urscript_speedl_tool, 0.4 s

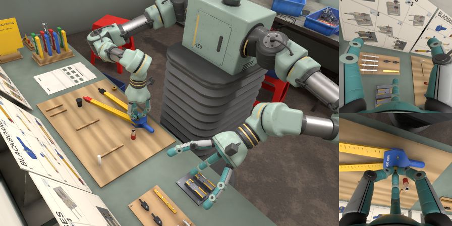R -58 723 783, -1 100 0, 46 0 -89, 7, tips 0 -12 147, 9 7 146, -10 6 146. L 109 547 386, -75 57 -33, -65 -71 26, 142, tips 0 82 147, 71 -41 147, -71 -41 147. Base. Camera 1586, 7 67 74, 100 -10 0

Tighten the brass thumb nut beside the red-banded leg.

speedl(in_tool([-0.002, 0.002, -0.007, -0.01, 0.00, -1.61]), a=5) # right
rq_move(239) # right
set_thumb([0.000, 0.000, 0.000]) # right
set_index([-0.007, -0.011, -0.004]) # right
set_middle([0.013, -0.002, -0.004]) # right
speedl(in_tool([0.000, 0.000, 0.000, 0.00, 0.00, 0.00]), a=5) # left
rq_move(0) # left
set_thumb([0.000, 0.000, 0.000]) # left
set_index([0.000, 0.000, 0.000]) # left
set_middle([0.000, 0.000, 0.000]) # left
set_base([0.000, 0.000, 0.000])
